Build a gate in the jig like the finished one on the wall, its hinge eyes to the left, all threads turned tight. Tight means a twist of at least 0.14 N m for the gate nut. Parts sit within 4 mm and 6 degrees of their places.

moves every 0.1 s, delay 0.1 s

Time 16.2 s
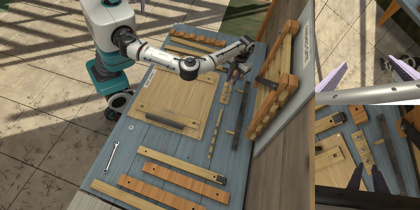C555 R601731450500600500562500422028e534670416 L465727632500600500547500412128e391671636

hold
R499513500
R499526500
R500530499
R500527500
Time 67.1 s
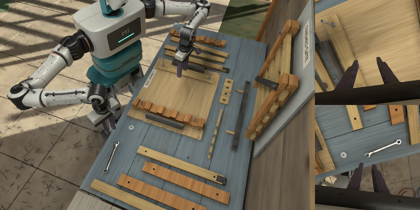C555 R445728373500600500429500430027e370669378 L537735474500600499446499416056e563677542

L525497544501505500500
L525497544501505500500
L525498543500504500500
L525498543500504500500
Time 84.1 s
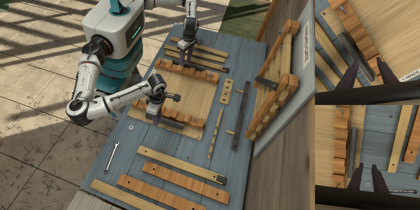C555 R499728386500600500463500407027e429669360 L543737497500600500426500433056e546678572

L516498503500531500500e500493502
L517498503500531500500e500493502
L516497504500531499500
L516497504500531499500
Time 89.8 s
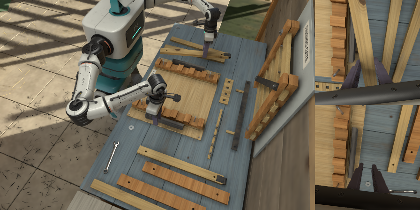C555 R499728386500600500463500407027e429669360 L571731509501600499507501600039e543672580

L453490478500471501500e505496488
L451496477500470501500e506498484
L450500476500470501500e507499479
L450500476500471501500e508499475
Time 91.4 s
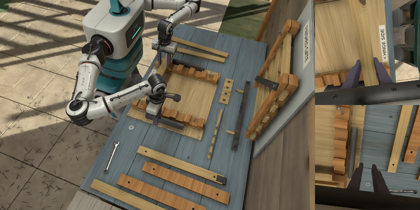C555 R499728386500600500463500407027e429669360 L509730480500600501407500537039e549670543

L477510498499501500500
L485511499
L493507500499500501500
hold
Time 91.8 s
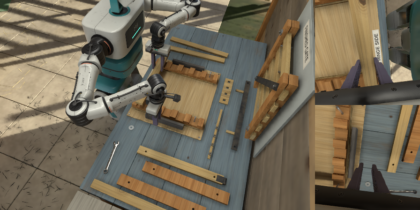C555 R499728385500600500463500407027e429669360 L500735480501600500407501537039e548672537

hold
hold
hold
L501500500500500500500
L501502500
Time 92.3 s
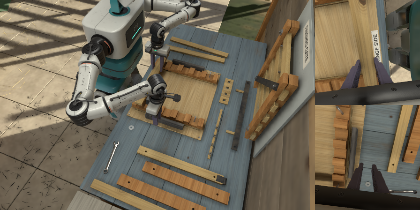C555 R499728386500600500463500407027e429669360 L500735480500600499407501537039e548673537

L500504500
L500505500
L500505500
L500505500
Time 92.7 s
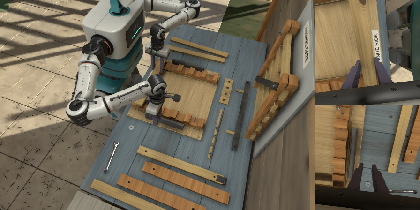C555 R499728386500600500463500407027e429669360 L500737480501600500407501537039e548674537

L499505500
L500504499
hold
L501500500
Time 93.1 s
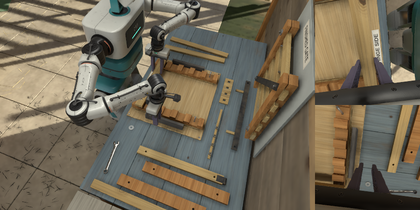C555 R499728386500600500463500407027e429669360 L500740480500600500407500537039e548675537

L501500501
L500501501
L498501501
hold
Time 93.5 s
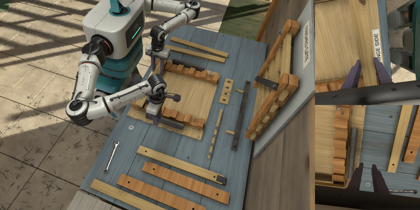C555 R499728386500600500463500407027e429669360 L500740480500600500407501537039e548675537

L498500499
L500500498
L502500499
L502501500
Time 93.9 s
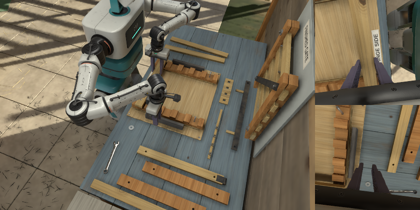C555 R499728386500600500463500407027e429669360 L500740480501600500407501537039e548676537

L500503500
L499504500
L499504500
L500505500
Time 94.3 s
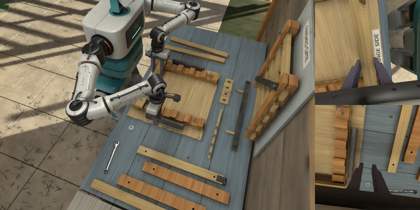C555 R499728386500600500463500407027e429669360 L500742480501600500407501537039e548676537

L500505500
L500505500
L500505500
L500505500
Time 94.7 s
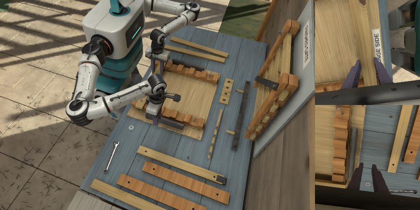C555 R499728386500600500463500407027e429669360 L500745480500600500407500537039e548678537

L500505500
L500505500
L500505499
L500503499
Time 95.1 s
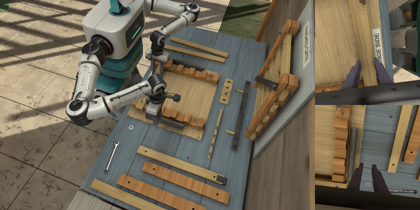C555 R499728386500600500463500407027e429669360 L500747480500600500407500537039e548679538

L500502500
hold
hold
L500499500
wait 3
L500500500500500500510
L500500500500500500509
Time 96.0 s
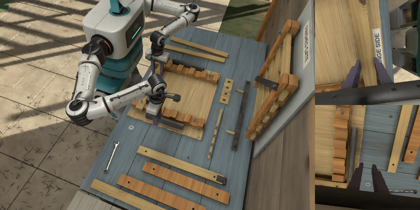C555 R499728386500600500463500407027e429669360 L500747480501600500407501537039e548680537

hold
hold
hold
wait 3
R490501485500500500519 L500491500
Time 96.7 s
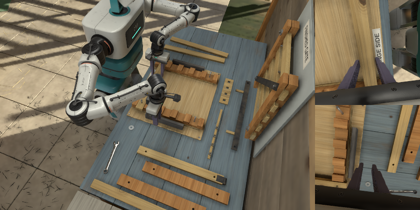C555 R499728386500600500463500407027e429669360 L500747480501600500407501537048e548680537

R480501469 L501479501500498500500
R474501460 L506468506500493500500
R473502457 L513462513500486500500
R472502456 L523467523500479500500
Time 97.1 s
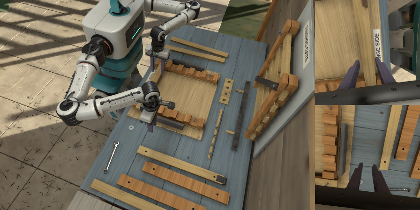C555 R492728374500600500463500407039e418670360 L501739481501600500405501532048e549675539

R472502455 L531477531501473501500
R472502456 L535488536501471501500
R472502456 L537496537500470500500
R472502456 L538499537500470500500
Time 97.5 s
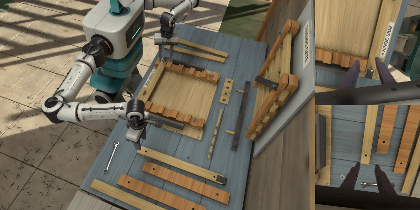C555 R479729354500600500463501407046e405670363 L514728494500600500400500495048e549670560

R472502456 L538500537501471500500
R472502456 L538501538501471500500
R472503455 L538501537501471500500
R472502455 L537500537501471500500e478498539
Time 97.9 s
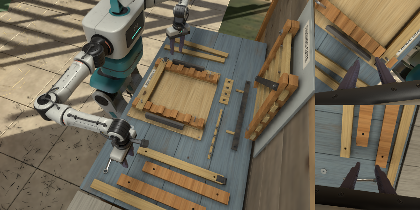C555 R468730337500600501463501407046e398669366 L528727508499600499410499456048e541671585

R473502456 L538500537500471499500e477496534
R475502460 L538500537500470499500
R479502467 L537501537501472500500
R488501481 L534501534501480500500
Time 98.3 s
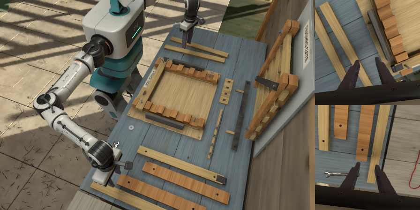C555 R454731316500600501463501407046e398669365 L547728527499600499444499417048e531670600

R497500494 L529500528501488499500
L517500517500494499500
hold
hold
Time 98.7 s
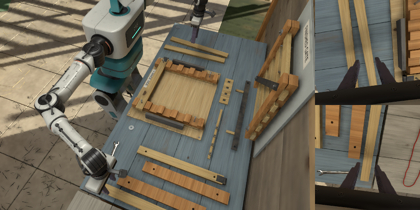C555 R451731311500600500463500407046e399669365 L559728539499600499464499407048e525670606

R500500499500501500500
hold
R501500500
hold
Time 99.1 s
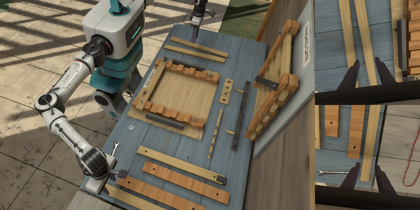C555 R451731310500600500462500407046e400669365 L559728539500600499464499407048e525670606

hold
R511511496
R521522492
R527529489 L501500500
R526532489
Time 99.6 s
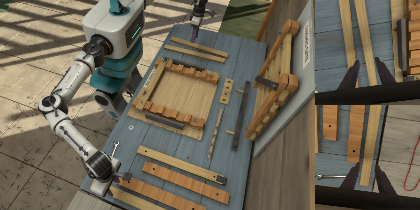C555 R456736309500600500462500407046e404670363 L559728539500600499464499407048e525670606

R519534492
R510533496499500500500
R503527498
R501519499e504501498
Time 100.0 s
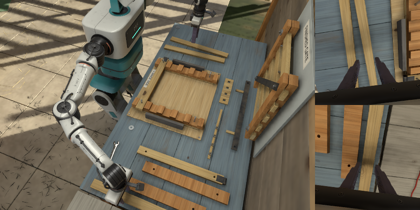C555 R464751305500600500463500407046e415673361 L559728539500600499464499407048e525670606

R500510500
R501502500
hold
hold
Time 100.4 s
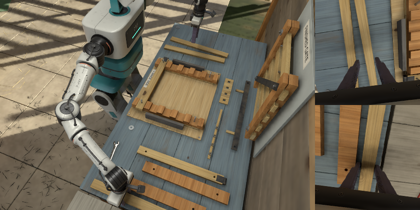C555 R465756305500600500462500407046e416674361 L559728539500600499464499407048e525670606

R500500500500500500483
hold
hold
hold
hold
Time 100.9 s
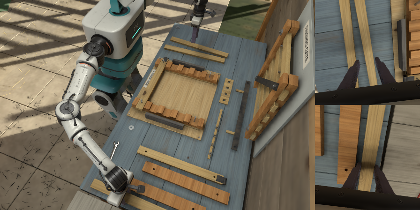C555 R465756305500600500462500407039e416674361 L559728539500600499464499407048e525670606

hold
R500489500
R500476501500498500500
R503463505500495500500
R505456511500492500500
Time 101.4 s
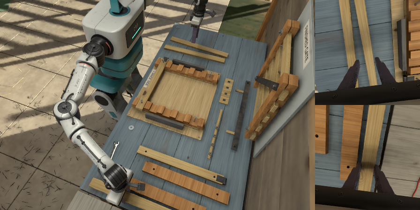C555 R465749306500600500465500406039e415673361 L559728539500600499464499407048e525670606

R509458522500487500500 L500500500
R514465533500484499500
R519477541500484500500
R521489547501483500500
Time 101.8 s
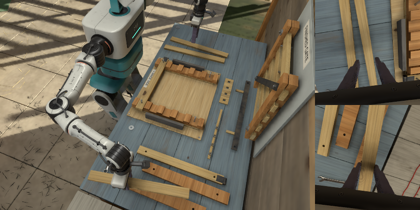C555 R470732317500600499485499401039e410670362 L559728539500600499464499407048e525670606

R522496549501483500500
R522499549501483500500
R522500549502483500500
R522501550502483499500
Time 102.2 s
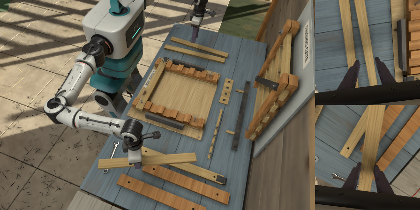C555 R479730338499600499511499401039e408670362 L559728539500600499464499407048e525670606

R523500550501483499500
R522500549501483500500
R522500549501483500500e520498496 Le501500500
R522500549501483500500e523496497 Le501500500
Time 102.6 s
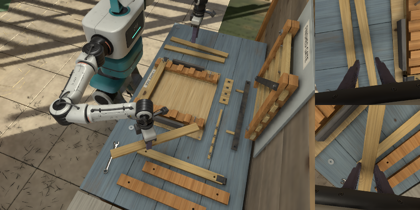C555 R489730360499600499537500407039e413671361 L559728539500600499464499407048e525670606

R522499549500483499500
R522500549500483499500
R522500548501483500500
R522499548501484500500e538498501 Le501500500
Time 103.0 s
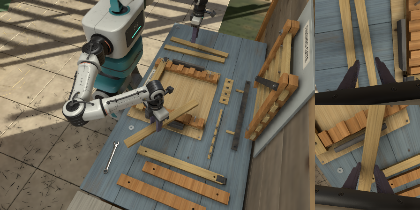C555 R499730382500600499560499420039e426670360 L559728539500600499464499407048e525670606

R522499549501484500500e540498503
R521499549501483500500e542500506
R521499549501483500500e543500509
R522499549501483499500e545499513
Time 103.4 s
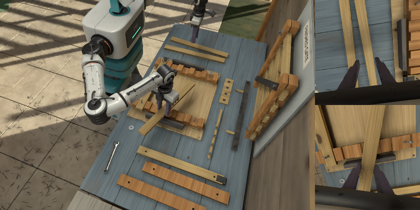C555 R508730404499600499579500438039e444670361 L559728539500600499464499407048e525671606

R522500548501483499500e545500517
R521500547500484499500e544500521
R520499544500488499500e540498522
R517499537501493500500e532498520
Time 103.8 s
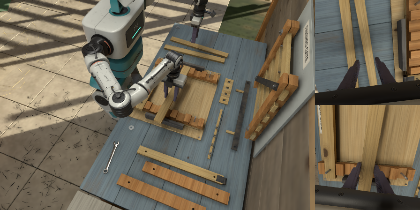C555 R518730425500600499591500460039e465670369 L559728539500600499464499407048e525671606

R509500521501497500500
R502500507
hold
hold
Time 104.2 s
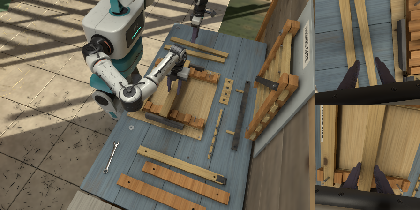C555 R521730433500600499593500464039e474669375 L559728539500600499464499407048e525671606

hold
hold
R504508510501500500500
R508517519
R508521518
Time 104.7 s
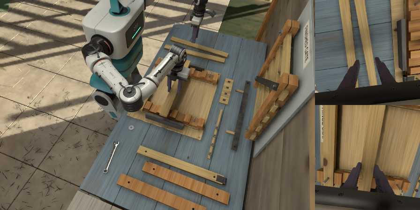C555 R522732435500600500593500464039e475670376 L559728539500600499464499407048e525671606

R506520513
R502517506
R501513503
R501507501
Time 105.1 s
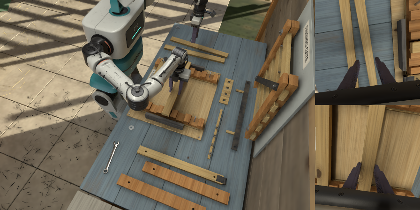C555 R524741441500600500593500464039e480674380 L559728539500600499464499407048e525671606

R500502500
hold
hold
hold
R500500500
